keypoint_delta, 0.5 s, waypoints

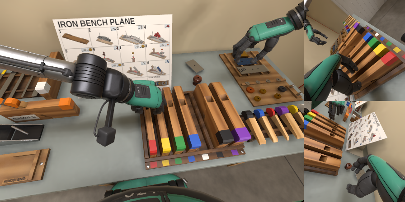R 341 308 393, 0 100 0, -98 0 21, 38, tips 15 20 125, 24 74 125, 6 73 125, -10 41 66, -21 39 59. L -5 366 211, -3 97 23, -99 1 -14, 30, tips 15 -24 125, 24 -69 126, 6 -70 126, -10 -41 61, -22 -40 54. Base. Camera 1278, 2 83 56, 100 -2 0

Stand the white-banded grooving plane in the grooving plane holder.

R500500500504500499496500501t500500500i500500500m500500500l499500499 L501408499495499500504499501t500501500i500499500m500500499r500500504l501501505 B500500500
